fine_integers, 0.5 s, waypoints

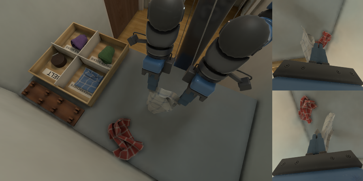R 484 -52 314, 34 11 -93, -94 -3 -34, 3. L 481 58 314, 34 -9 -93, 94 3 34, 2. Base. Camera 664 9 731, -30 -22 -93, -50 86 -4
48421,-5201,31420,-20329,19366,-2409,307,48138,5822,31438,19762,20034,2559,227,0,0,0

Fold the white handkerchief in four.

53319,-369,30184,-20381,19338,-2315,76,52961,10785,30060,19744,20047,2459,502,-3,24,2
